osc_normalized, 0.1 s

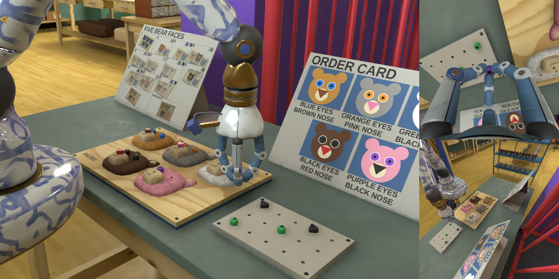R 405 -293 99, 0 -2 -100, 80 60 -1, 9, tips 0 -12 146, 11 7 146, -11 6 146. Base. Camera -158 -793 488, 64 66 -38, 72 -69 0

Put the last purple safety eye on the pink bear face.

[-0.014, 0.161, 0.000, 0.000, 0.000, 0.000, 1.00, 0.000, 0.000, 0.000, 0.000, 0.000, 0.000, 0.000, 0.000, 0.000, 0.000, 0.000, 0.000]
